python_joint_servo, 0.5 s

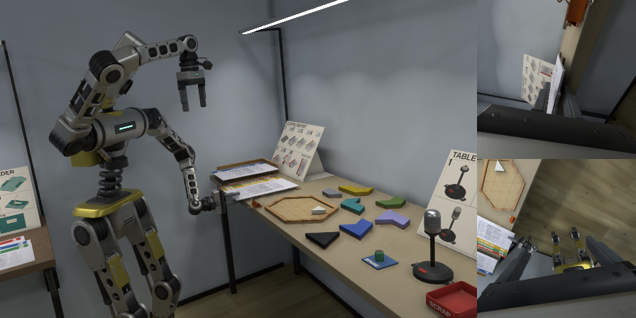R joints 137 1 -106 66 -42 97 -118, 401 38 491, 0 0 -100, 0 -100 0, 110. L joints 1 50 -66 89 -56 -97 45, 327 438 14, 70 71 0, 0 0 -100, 25. Torso joints 460. Base. Camera 1145 -1191 599, -43 88 -22, 90 41 -11
right.servo_j([2.388, 0.012, -1.843, 1.159, -0.731, 1.702, -2.054])
right.gripper.move(0.110)
left.servo_j([0.013, 0.877, -1.153, 1.558, -0.981, -1.690, 0.789])
left.gripper.move(0.025)
torso.move(0.460)
base.move(0.000, 0.000, 0.000)

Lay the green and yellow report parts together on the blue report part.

right.servo_j([2.389, 0.013, -1.843, 1.160, -0.731, 1.701, -2.054])
left.servo_j([0.014, 0.878, -1.152, 1.558, -0.981, -1.689, 0.788])
left.gripper.move(0.009)
